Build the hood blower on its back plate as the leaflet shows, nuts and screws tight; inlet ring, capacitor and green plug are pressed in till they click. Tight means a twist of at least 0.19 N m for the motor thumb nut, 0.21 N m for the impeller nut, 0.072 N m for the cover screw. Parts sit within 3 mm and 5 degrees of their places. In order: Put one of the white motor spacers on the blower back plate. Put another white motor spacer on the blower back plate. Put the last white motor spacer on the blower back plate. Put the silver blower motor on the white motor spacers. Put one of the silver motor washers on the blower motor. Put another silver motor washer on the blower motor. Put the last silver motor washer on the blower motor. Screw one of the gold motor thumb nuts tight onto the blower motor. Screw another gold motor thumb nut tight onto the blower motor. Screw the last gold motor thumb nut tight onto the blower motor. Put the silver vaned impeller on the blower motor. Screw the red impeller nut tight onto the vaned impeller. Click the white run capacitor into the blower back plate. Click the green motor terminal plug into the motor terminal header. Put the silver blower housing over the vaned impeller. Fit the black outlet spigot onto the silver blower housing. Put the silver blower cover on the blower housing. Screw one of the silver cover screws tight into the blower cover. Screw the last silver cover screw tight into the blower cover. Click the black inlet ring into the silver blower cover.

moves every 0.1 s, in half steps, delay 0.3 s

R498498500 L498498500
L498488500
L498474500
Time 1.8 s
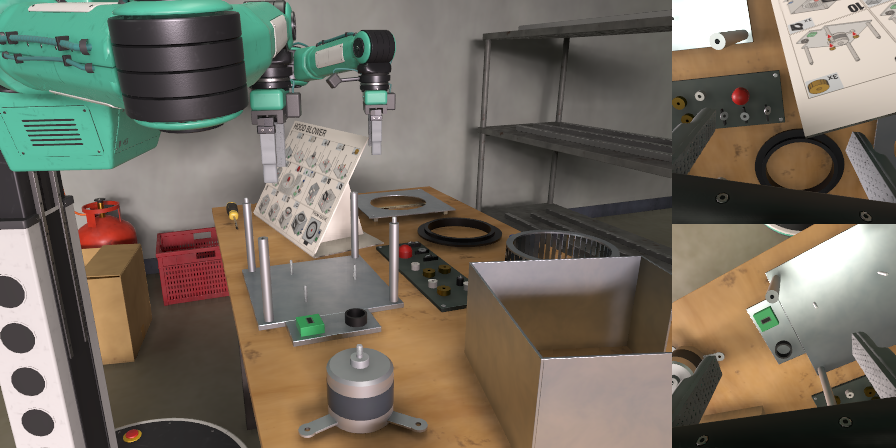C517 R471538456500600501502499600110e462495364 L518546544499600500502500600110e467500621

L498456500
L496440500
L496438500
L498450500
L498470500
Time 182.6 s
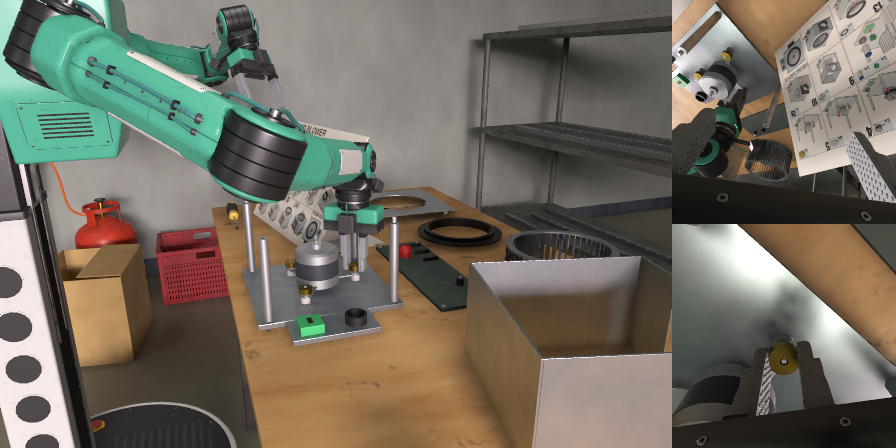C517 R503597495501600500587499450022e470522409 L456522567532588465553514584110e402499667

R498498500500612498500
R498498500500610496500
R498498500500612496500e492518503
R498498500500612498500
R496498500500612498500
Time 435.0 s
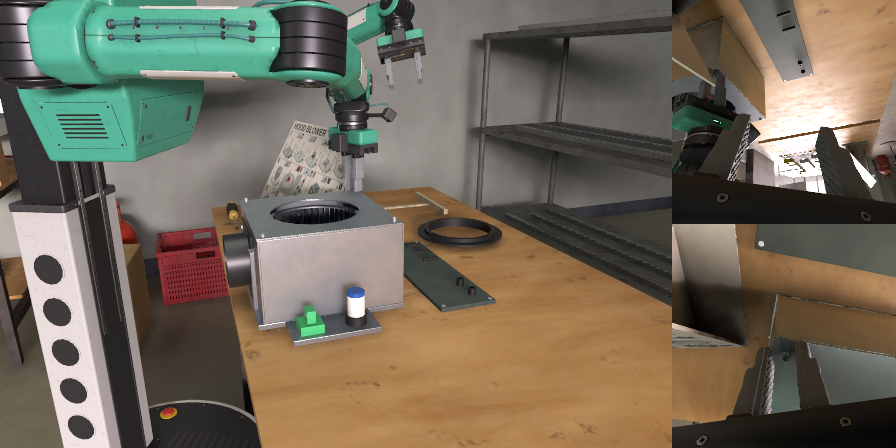C517 R504563525500600500567500425019e486490435 L539512567503579439597482482056e467493655

R498498500500388502500
R498498500502388500500
R498498498502388500500
R496498496500388502500
R496498498500390502500
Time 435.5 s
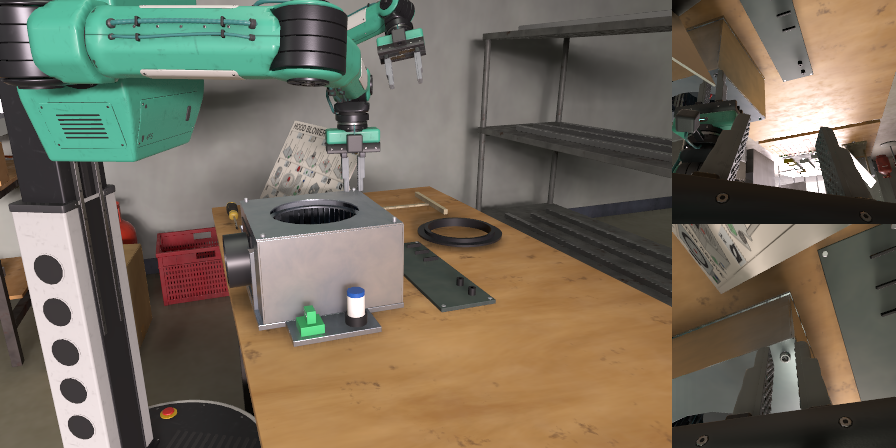C517 R504564525500600499598500518019e486490435 L539512567503579439597482482056e467493655

R498498500500388500500
R498498500500388500500
R498498498500388500500
R498498498500388502500
R498498498500388502500
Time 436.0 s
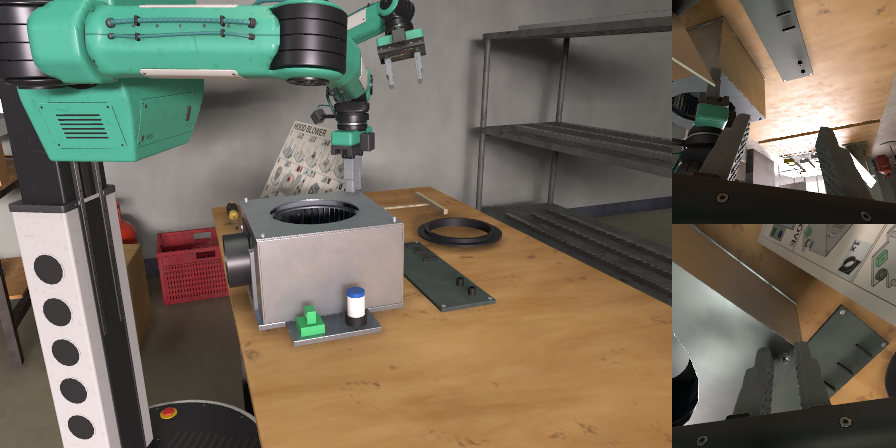C517 R504564525500600500537500593019e486490435 L539512567503579439597482482056e467493655

R496498498500388500500e502490506
R496498498500388500500
R498496500500396500500
R498498500500434500500
R498498498500474500500
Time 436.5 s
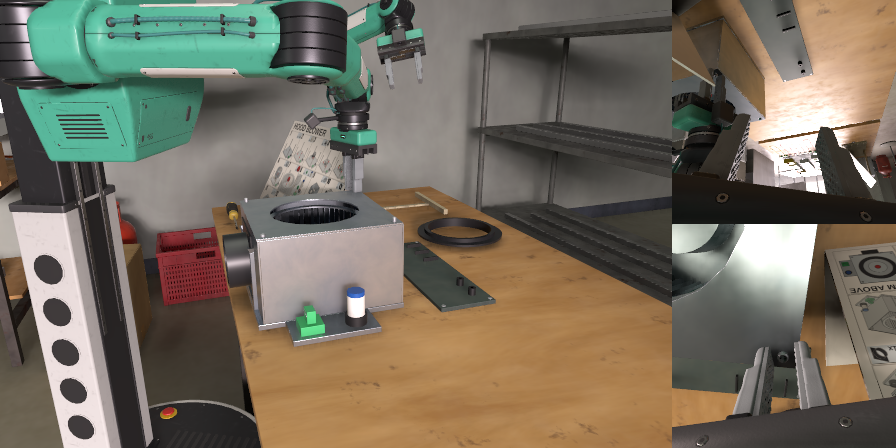C517 R504564525500600500439500580019e486488435 L539512567503579439597482482056e467494655

hold
hold
R498498498500502500481
R498498498500508500500
R498496498500546500500
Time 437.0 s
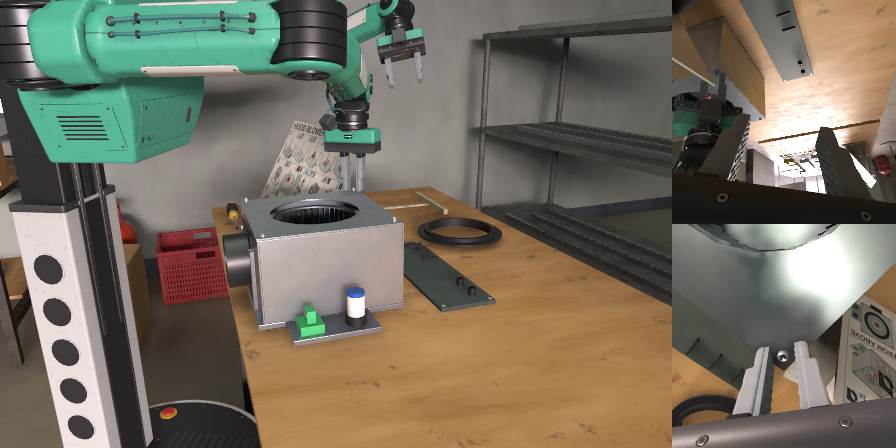C517 R504563525500600500408500540019e486488435 L539512567503579439597482482056e467494655

R496496498500586498500
R496496498500608498500
R496496498500612498500
R496496498500612498500
R496496498500612498500
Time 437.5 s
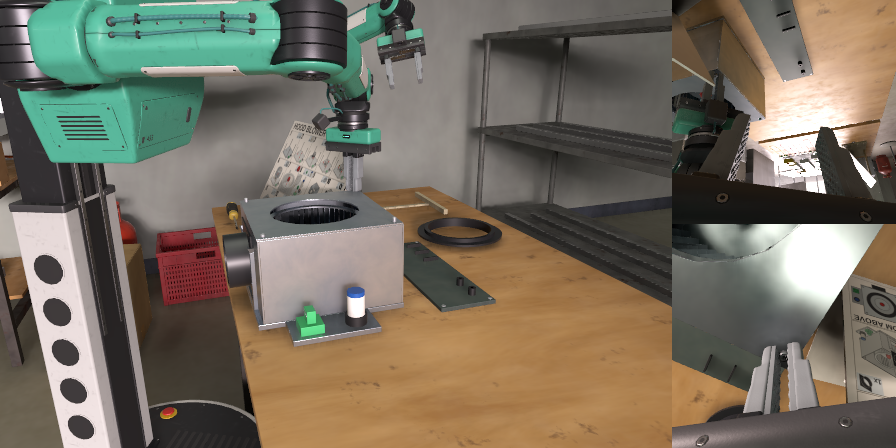C517 R505563525500600500426500567008e486488435 L539512567503579439597482482056e467494655

R496496498500612500500
R496496498502612500500
R496496498500612498500
R496496498500612498500
R496496498500612498500
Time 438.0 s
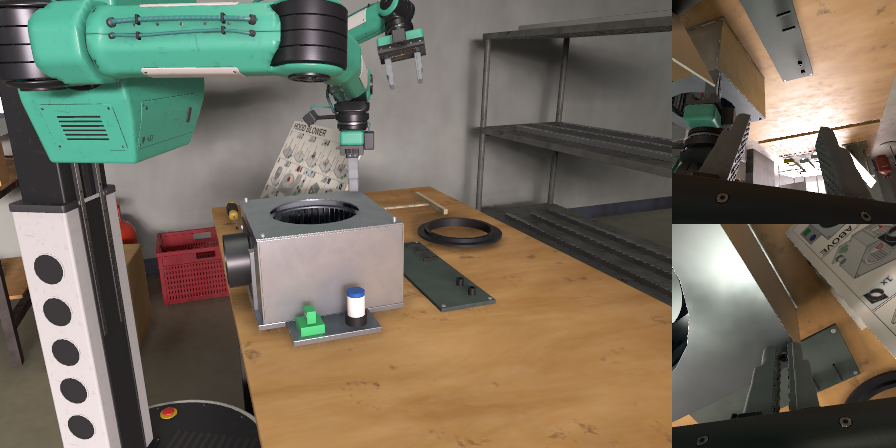C517 R505563525500600500519500598008e486488435 L539512567503579439597482482056e467494655

R496496498500612500500
R496496498500612500500
R496496498500612498500
R496496498500612498500e502496506
R496496498500612498500
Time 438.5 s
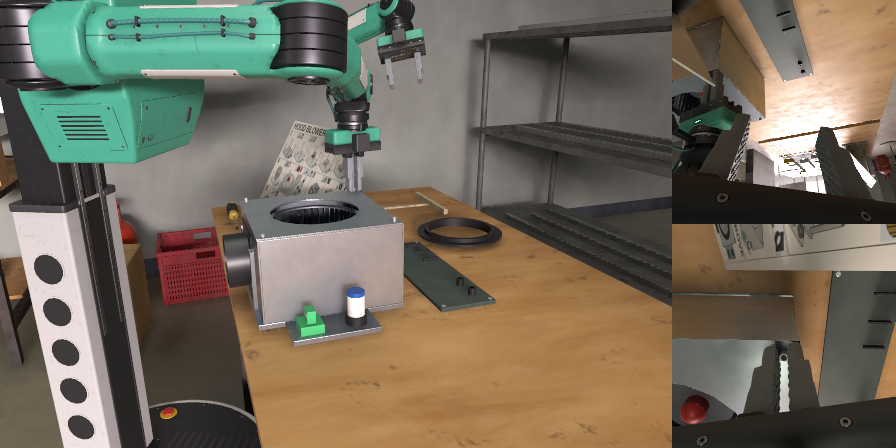C517 R505563525500600500594500535008e486489435 L539512567503579439597482482056e467494655

R496496498500612500500
R496496498500612500500
R496496498500612498500
R496496498500612498500
R496496498500612500500
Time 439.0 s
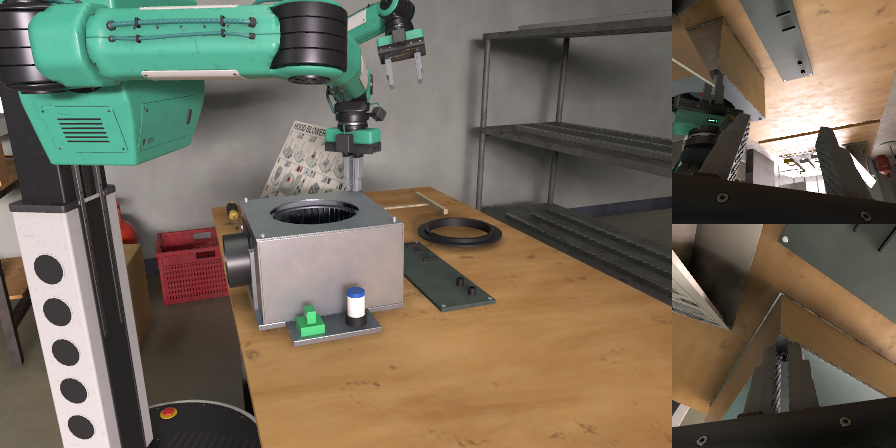C517 R505563525500600500579500438008e486489435 L539512567503579439597482482056e467495655

R496496498500612500500
R496496498498612500500
R496496498498612500500
R496496498500612498500
R496496498500612498500
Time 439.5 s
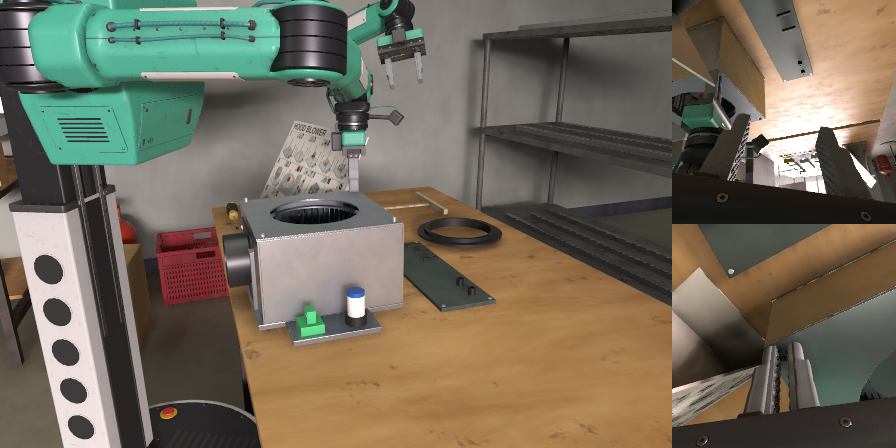C517 R505563525500600500489500401008e486490434 L539512567503579439597482482056e467495655

R496496498500612500500
R496496498500604500500
R496496498500566500500
R496496498500526500500
hold
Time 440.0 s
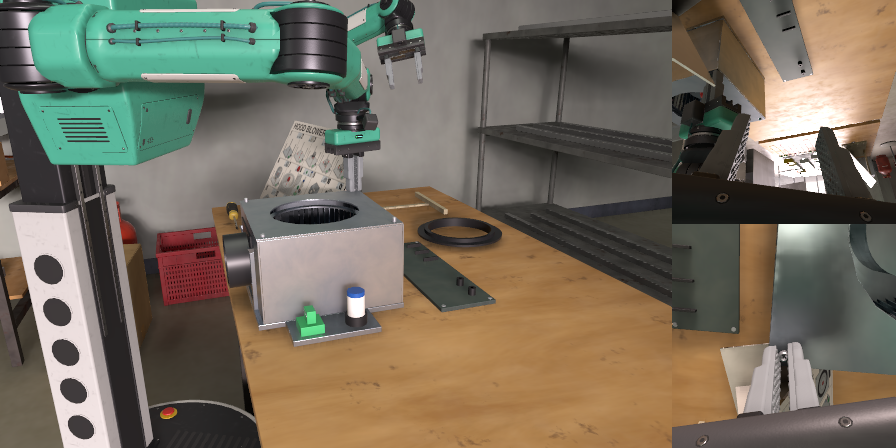C517 R505563525500600500409500458008e486491435 L539512567503579439597482482056e467495655

hold
R496496498500498500511
hold
hold
hold
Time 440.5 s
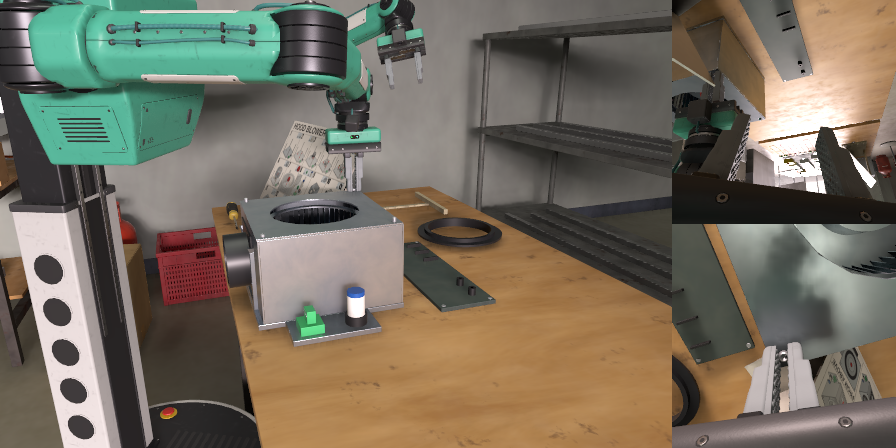C517 R505563525500600500401500487008e486491434 L539512567503579439597482482056e467495655

R498498500500492500500
R498498500500454500500
R498498498500414500500
R498498498500392500500
R498498498500388502500
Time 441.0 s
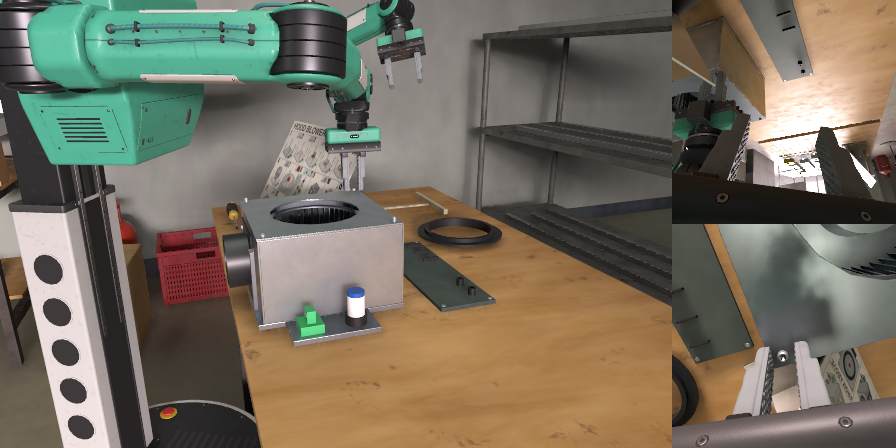C517 R504563525500600500401500484019e486491434 L539512567503579439597482482056e467495655

R498498498500388502500
R498498498500388500500
R498498498502388500500
R496498498502388500500
R496498498500388500500
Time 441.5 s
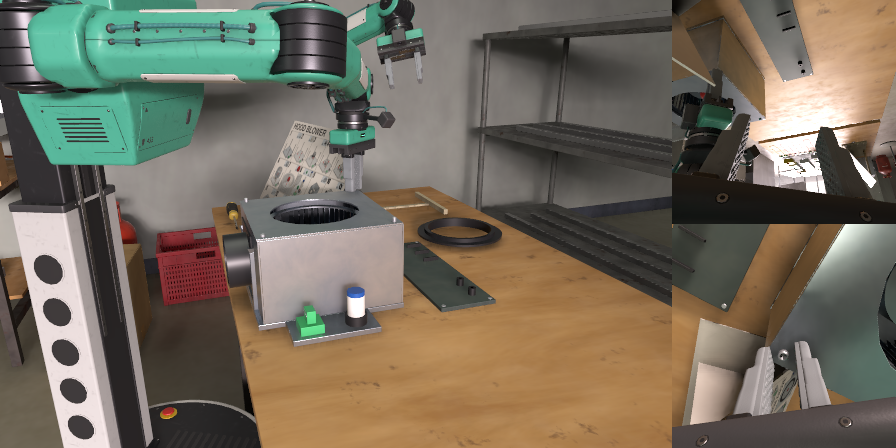C517 R504563525499600500452499412019e486491435 L539512567503579439597482482056e467495655

R498498500500386500500
R498498500500386502500
R498498498500388502500
R498498498500388500500
R498498498502388500500
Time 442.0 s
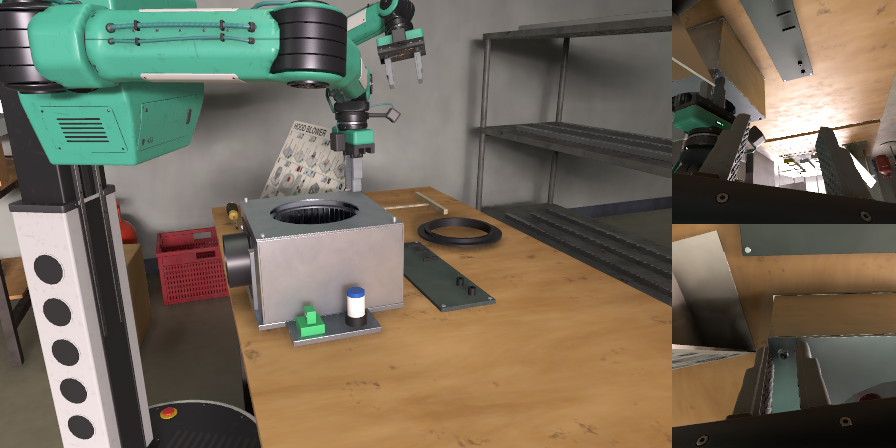C517 R504563525500600500550500413019e486491435 L539512566503579439597482482056e467495655

R496498498502388500500e500496500
R496498498500388500500
R498498500500388500500
R498500500500388502500
R498498498500388502500
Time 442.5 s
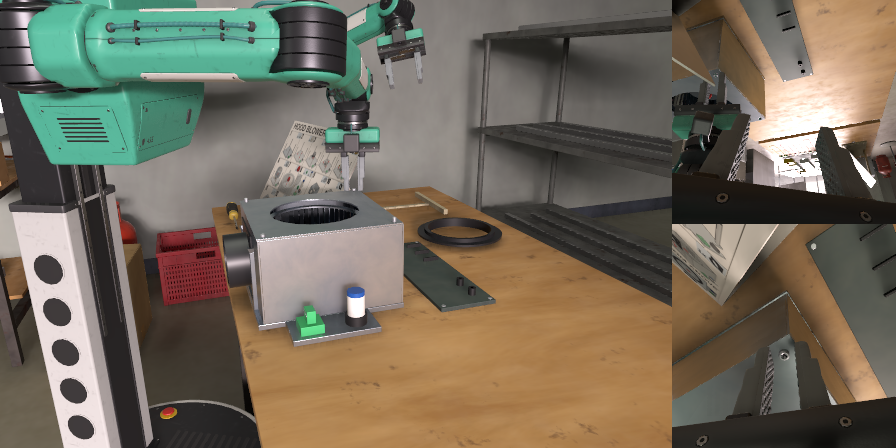C517 R504563525500600500600500498019e486490434 L539512567503579439597482482056e467494655

R498498498500388500500
R498498498500388500500
R496498498500388500500
R496498498500388502500
R498498498500388502500
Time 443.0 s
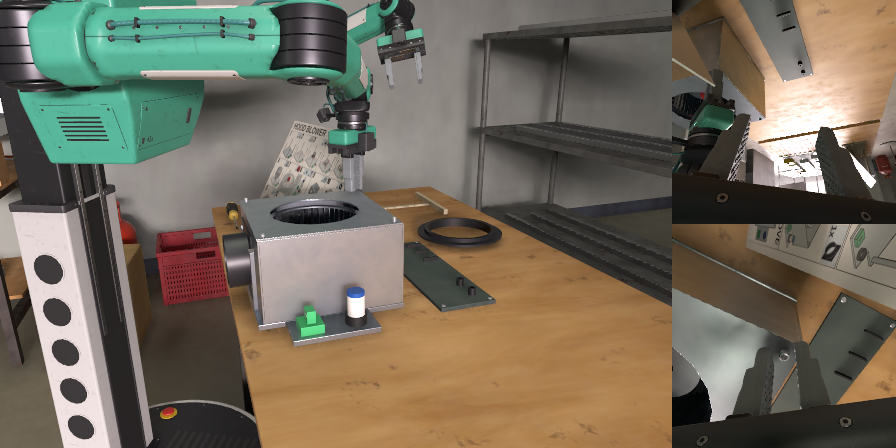C517 R505563525500600500554500584019e486489435 L539512567503579439597482482056e467494655

R498498498500388500500
R498498500500388500500
R498498498500388500500
R498498498500394500500
R498498498500434500500
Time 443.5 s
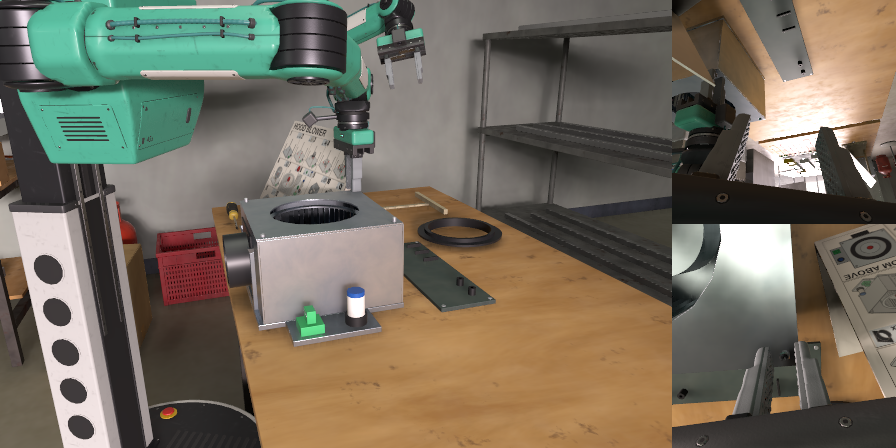C517 R504563525500600500456500590019e486489435 L539512567503579439597482482056e467494655

R496498500500474500500
hold
hold
R498498498500502500481
R498500498
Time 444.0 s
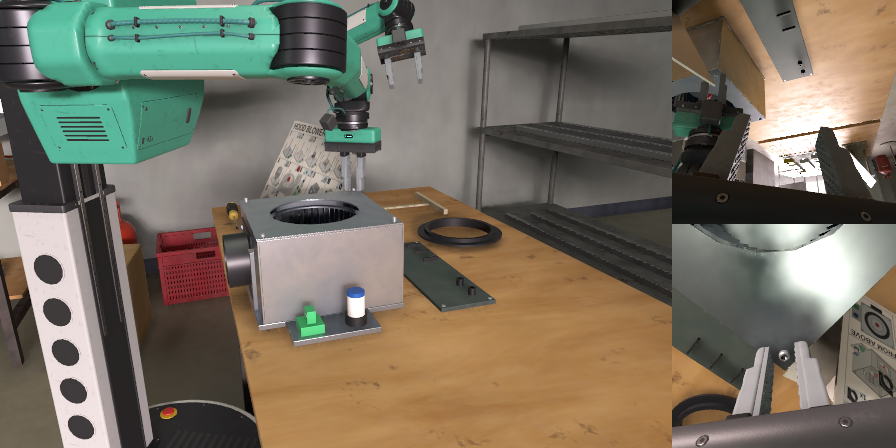C517 R504563525500600500408500539019e486489435 L539512567503579439597482482056e467494655

R498500498500500500500
hold
R496500498500508500500
R496500498500546500500
R496500498500586500500
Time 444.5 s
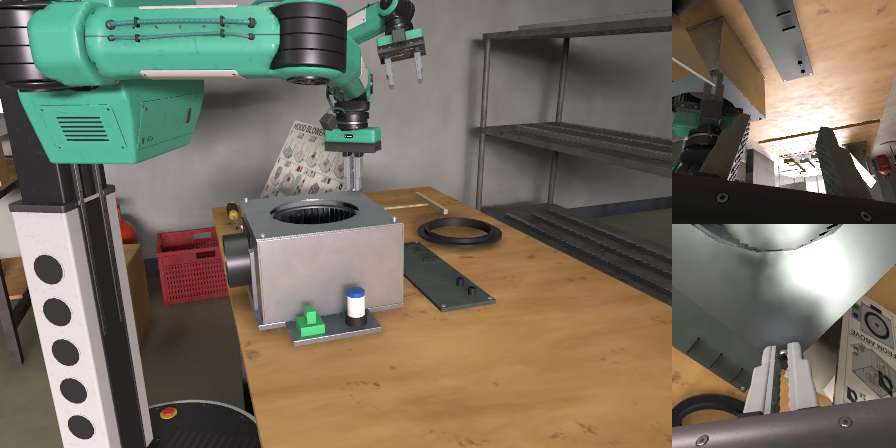C517 R505563525500600500408500540008e486489435 L539512567503579439597482482056e467494655

R496500498500606498500e502498504
R496500498500612498500
R498500498500614500500
R498500498500614500500
R498500498500612500500
